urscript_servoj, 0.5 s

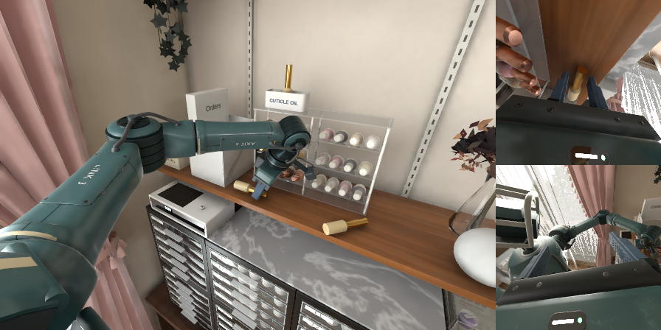R joints 82 29 -22 95 -42 85 -20, 333 -83 400, -37 91 -18, 93 38 -1, 110. L joints 99 38 -100 80 -105 98 -47, 564 311 23, 11 42 -90, -99 -2 -13, 35. Torso joints 448. Camera 106 50 371, 74 49 -46, 55 -83 0
servoj([1.4265, 0.5106, -0.3807, 1.6652, -0.7332, 1.4803, -0.3501]) # right
rq_move(0) # right
servoj([1.7284, 0.6701, -1.7503, 1.4039, -1.8411, 1.7123, -0.8181]) # left
rq_move(174) # left
set_torso([0.448])

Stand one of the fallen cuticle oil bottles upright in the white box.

servoj([1.7272, 0.6703, -1.7503, 1.4052, -1.8417, 1.7110, -0.8166]) # left
rq_move(255) # left
